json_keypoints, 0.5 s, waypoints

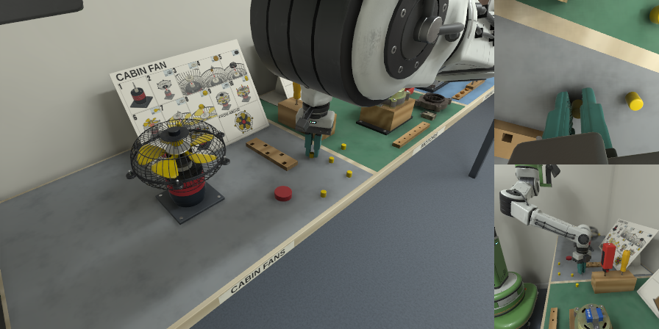R 659 -375 21, 0 0 -100, -86 -51 0, 13. Base. Camera 175 215 531, 65 -48 -59, -63 -78 -7
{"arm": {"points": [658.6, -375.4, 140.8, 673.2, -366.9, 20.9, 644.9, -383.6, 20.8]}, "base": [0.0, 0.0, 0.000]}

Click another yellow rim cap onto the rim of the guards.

{"arm": {"points": [676.7, -332.3, 226.4, 685.6, -327.9, 106.4, 667.1, -335.4, 106.4]}}
